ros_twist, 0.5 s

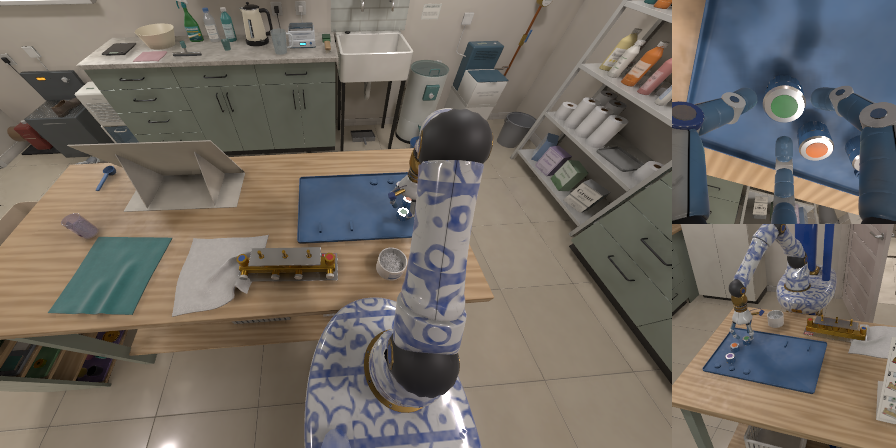R 539 -136 931, 0 1 -100, 100 -4 0, 54, tips 0 -35 147, 30 17 147, -30 17 146. Base. Head -4 54. Camera 13 146 1588, 59 -4 -81, -7 -100 0

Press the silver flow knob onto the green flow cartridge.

twist: {linear: {x: -0.001, y: 0.000, z: -0.049}, angular: {x: 0.00, y: 0.00, z: 0.00}}
gripper: {position: 0.054}
thumb: {thumb_x: 0.000, thumb_y: 0.000, thumb_z: 0.000}
index: {index_x: 0.000, index_y: 0.000, index_z: 0.000}
middle: {middle_x: 0.000, middle_y: 0.000, middle_z: 0.000}
cmd_vel: {linear: {x: 0.000, y: 0.000}, angular: {z: 0.000}}
head: {pan: 0.00, tilt: 0.00}
